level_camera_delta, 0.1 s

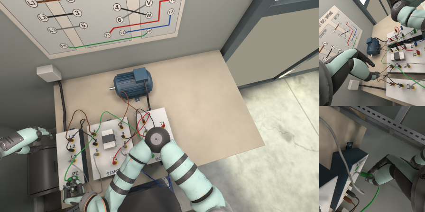R -305 686 -75, -48 39 79, -85 5 -53, 1, tips 10 29 104, 14 48 106, 5 38 53. L -310 483 50, 0 100 0, -59 0 -81, 10, tips 13 -23 104, 13 -55 106, 6 -37 62. Base. Camera 781, 6 94 33, 100 -6 0

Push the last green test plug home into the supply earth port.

R500500500500500500499t506523490i505475487m500500500 L500500499500500500499t500500500i500500500m500500500 B500500500
